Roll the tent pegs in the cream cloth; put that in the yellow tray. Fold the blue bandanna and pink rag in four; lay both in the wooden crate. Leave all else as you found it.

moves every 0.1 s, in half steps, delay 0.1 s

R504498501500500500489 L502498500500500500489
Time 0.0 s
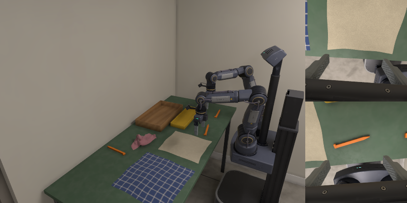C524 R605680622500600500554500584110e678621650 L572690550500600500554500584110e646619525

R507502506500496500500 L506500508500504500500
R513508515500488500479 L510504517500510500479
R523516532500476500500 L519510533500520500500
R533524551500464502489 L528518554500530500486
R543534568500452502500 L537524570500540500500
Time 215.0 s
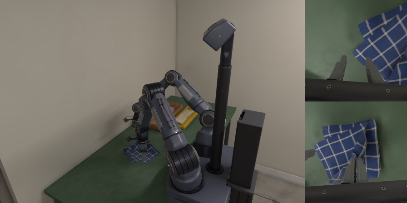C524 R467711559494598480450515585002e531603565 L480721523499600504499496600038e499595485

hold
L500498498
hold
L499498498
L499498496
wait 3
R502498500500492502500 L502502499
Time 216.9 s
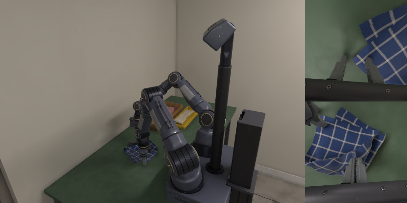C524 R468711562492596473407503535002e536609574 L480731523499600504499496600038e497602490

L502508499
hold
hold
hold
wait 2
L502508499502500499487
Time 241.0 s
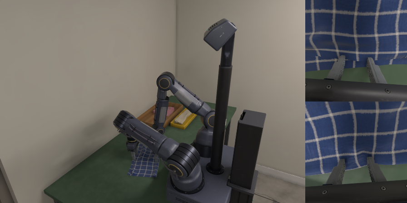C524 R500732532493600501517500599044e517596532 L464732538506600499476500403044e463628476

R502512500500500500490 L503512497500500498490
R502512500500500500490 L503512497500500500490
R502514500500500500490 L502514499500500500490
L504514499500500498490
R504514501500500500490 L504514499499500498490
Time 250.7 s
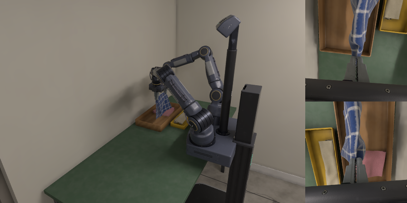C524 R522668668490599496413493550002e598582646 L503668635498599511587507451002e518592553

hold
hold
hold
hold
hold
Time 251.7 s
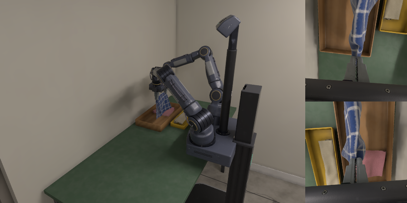C524 R522668668490599496414493550002e598582646 L503668636498599511587507451002e518592553

hold
hold
hold
hold
R501508496 L501508496
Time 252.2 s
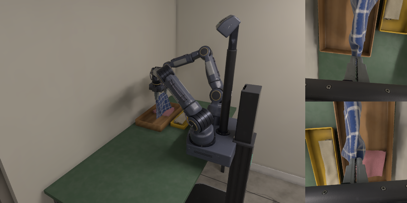C524 R522668668490599496414493550002e598582646 L503668636498599511587507451002e518592553

R503518497 L503518497
R503536497501500502500 L503536495501500502500
R503550495503500505500 L504550493503500505500
R511558488502500507500 L511558490503500505500
R517556488502500507500 L515556487503500505500
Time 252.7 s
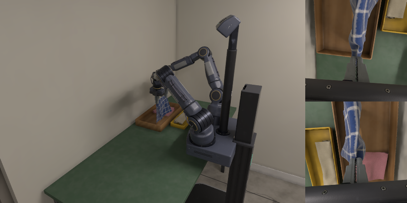C524 R522677667488599497414491550002e597583648 L504677635496599512586509451002e517593554

R517552490504500507500 L515552487504500507500
R510548492505500505500 L510548492504500507500
R496546501505500505500 L494548501504500507500
R479548511504500507500 L479550511504500507500
R464554520504500507500 L465552518504500507500
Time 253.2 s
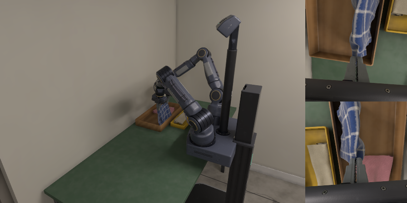C524 R524692667482598501414484549002e595585650 L505692634490598516586516451002e517595556

R455556524504500507500 L455554524504500507500
R451556525504500509500 L450556527504500509500
R450556527506500510500 L448558527506500510500
R450558527506500508500 L448558527506500508500
R448558527506500508500 L448560527506500508500
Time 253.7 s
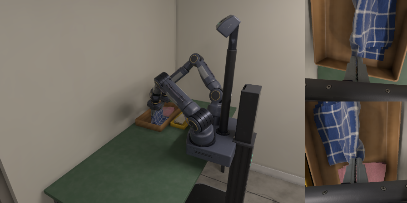C524 R511708674475597504416476548002e583597656 L492708642483597519584524451002e514607565

R450560529506500510500 L448560527506500510500
R450558529506500510500 L450558527506500510500
R457550527504500507500 L455550524504500507500
R462542520505500505500 L460544519504500507500
R472530514503500505500 L472530514
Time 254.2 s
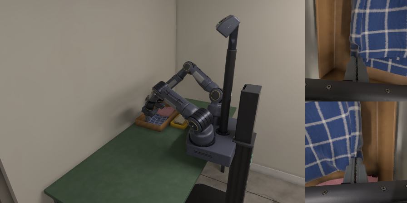C524 R498724682468594508418468547002e572613661 L479724650477595523582532453002e511624572

R484518506503500503500 L484518506
R495506503 L494506501501498502500
R499502498
L501504496
hold
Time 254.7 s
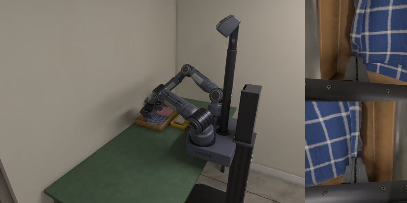C524 R494728684466594510418466547002e569618661 L476727652474593525581535454002e511630574

hold
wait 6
R499500498500500500520 L499504496498500500520
R498500500 L497504497
R498500500
R498498500 L499502498500500500500
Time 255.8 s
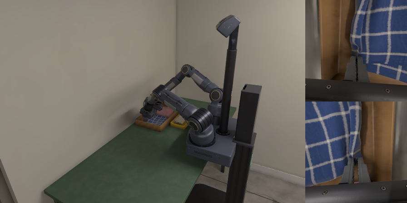C524 R494728684466594510418466547015e568619661 L475727652475594524581534453006e511631574

R498496500
R498496500 L500496500
R496494499 L496494501
R494488501 L494488501
R489476504 L491476502
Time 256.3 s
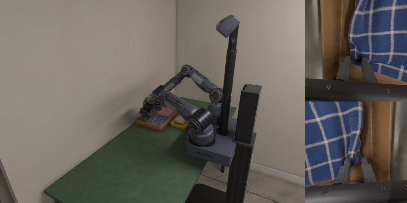C524 R493727685466594510418466547022e568619662 L474727652475594524581534453022e510631574

R488460505500500500503 L489460504500500500503
R491442504 L489442504
R498430501499500498509 L497430497499500498509
R518426500498500493500 L510426482495500495500
R540430495496500489512 L525430465492500492505
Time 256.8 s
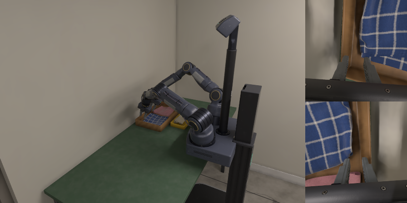C524 R491714686468594509418468547030e571614661 L472714653476594524582533453031e510626572

R566434491496502483500 L541434448489498487500
R585442487493502478506 L553442434484498482506
R594448485491500475500 L559448426482500481500
R594452485491500475500 L559452426482500481500
R586456486493502476500 L555456433482498481500
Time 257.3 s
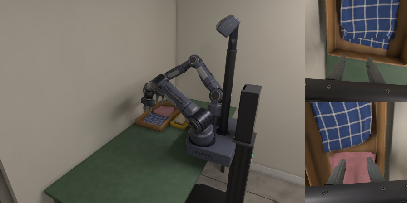C524 R511698684485599504414485549042e582600658 L484698638489599511585515450042e510609563

R575460487495502478500 L547462439483498484500e495474470
R554472490495500485500 L533474455488498489500
R534482494498500491500 L521482472494500492500
R517492496499500496500 L511490486
hold
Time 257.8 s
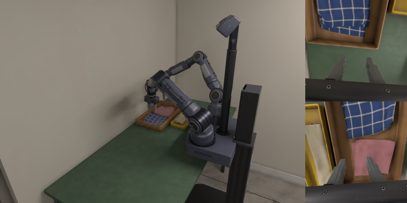C524 R526690682499600500413499550042e589592655 L494690626500600501587501450042e510601555

hold
hold
L500500498
hold
L500500498
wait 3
L505510503500498500494
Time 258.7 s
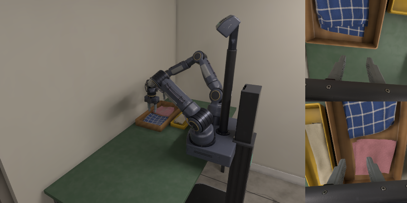C524 R526690682500600500413500550042e589592655 L494690626500600500587500450042e510601555

L510526511500498500488
L516546520500498498500
L522564530502496499482
L527576535502496499500
L528580538502494500494
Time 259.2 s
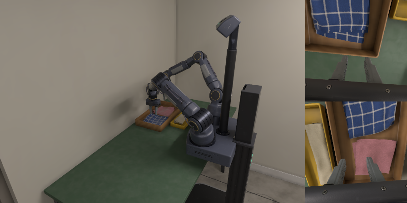C524 R526690682500600500413500550042e589592655 L497700631501600501588499452026e510607561

L527580535504494501500
L525578533504496499500
L519572525502496499500
L513562515
L507546506
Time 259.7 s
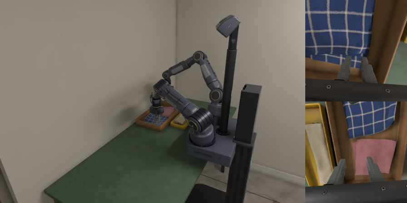C524 R526690682500600500413500550042e589592655 L504722640502600502590499456020e513622573

L504536501502500500500
L500522498
L499512496
L498504491
L495504486
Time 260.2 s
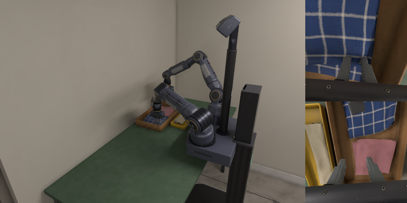C524 R527690682500600500413500550042e589592655 L504730642502600503590500456020e513627575

L490504481
L487504476
L489504477
L492502482
L497494487
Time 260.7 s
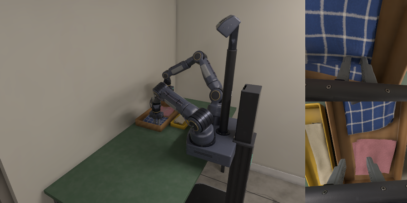C524 R526690682500600500413500550042e589592655 L502730638502600504590500456020e511626573

L500478490500500500503
L499452494
L500432492500500500511
L501420480500502498500
L500416465502504499510
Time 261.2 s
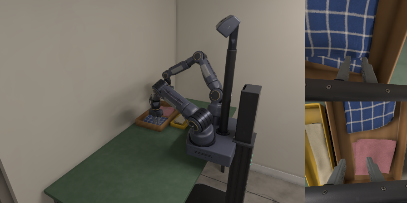C524 R526690682500600500413500550042e589592655 L501721636501600503590500456029e511619569

L499416454502506499500
L498416446503506497503
L498420446503506497500
L498424450504506499500
L499446463502504499500
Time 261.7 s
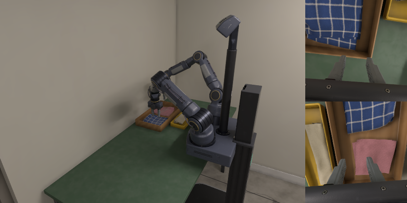C524 R526690682500600500413500550042e589592655 L501698625504600506588500452042e509600554

L502464476
L501482488
hold
hold
hold
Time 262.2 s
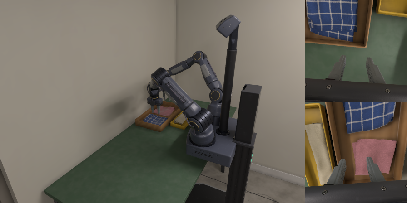C524 R526690682500600500413500550042e589592655 L501690619504600507587500450042e510594546

hold
hold
hold
hold
hold
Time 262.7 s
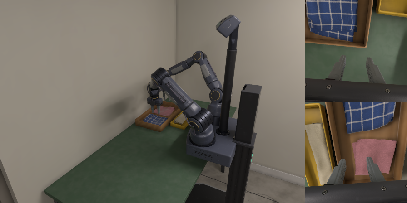C524 R526690682500600500413500550042e589592655 L501690619504600507587500450042e510594546

hold
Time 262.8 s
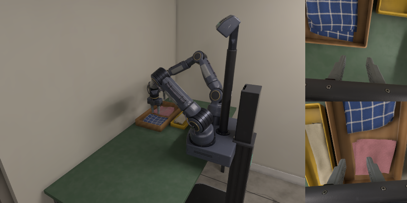C524 R526690682500600500413500550042e589592655 L501690619504600507587500450042e510594546

hold
hold
L501498496
done
